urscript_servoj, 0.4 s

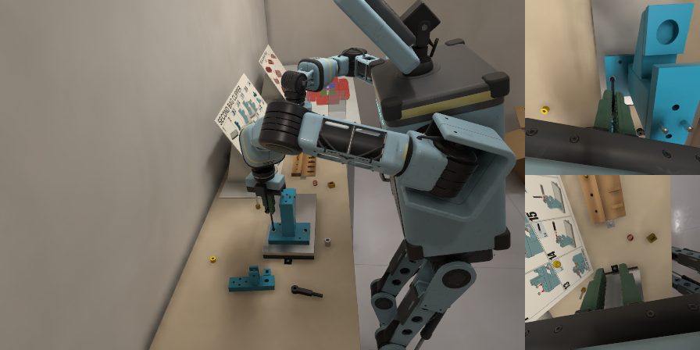R joints 99 72 -86 123 -90 92 -39, 368 -338 221, 0 -1 -100, -100 0 0, 21. L joints 122 2 -131 89 -62 55 144, 438 10 136, -4 1 -100, -96 28 5, 5. Torso joints 500. Base. Camera 243 966 851, 18 -84 -52, -98 -14 -11
servoj([1.7326, 1.2489, -1.4985, 2.1436, -1.5678, 1.6087, -0.6738]) # right
rq_move(207) # right
servoj([2.1226, 0.0297, -2.2786, 1.5535, -1.0751, 0.9566, 2.5080]) # left
rq_move(244) # left
set_torso([0.500])
set_base([0.000, 0.000, 0.0000])

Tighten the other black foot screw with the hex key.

servoj([1.7325, 1.2486, -1.4984, 2.1427, -1.5675, 1.6089, -0.6743]) # right
servoj([2.1135, 0.0273, -2.2833, 1.5492, -1.0810, 0.9502, 2.5052]) # left
rq_move(254) # left
